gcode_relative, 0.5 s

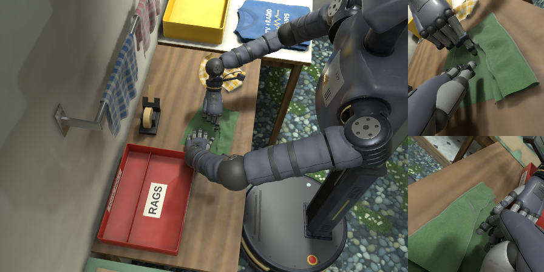R 433 -165 797, 1 -3 -100, -9 100 -3, 50, tips 15 2 125, 15 92 125, 6 43 74, -10 40 66, -22 39 60. L 475 -6 763, 0 -5 -100, -4 100 -5, 31, tips 55 -104 75, 27 -144 97, 4 -156 99, -17 -144 98, -39 -121 88. Base. Camera 427 765 2099, 3 -54 -84, -99 -10 3

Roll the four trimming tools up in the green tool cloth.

T1 G91 G1 X0.0 Y0.0 Z0.0 A0.0 B0.0 C0.0 S50.4
T2 G91 G1 X0.1 Y-0.2 Z-1.4 A0.0 B0.0 C0.0 S28.4
T2 M100 (middle) -0.2 3.6 3.2
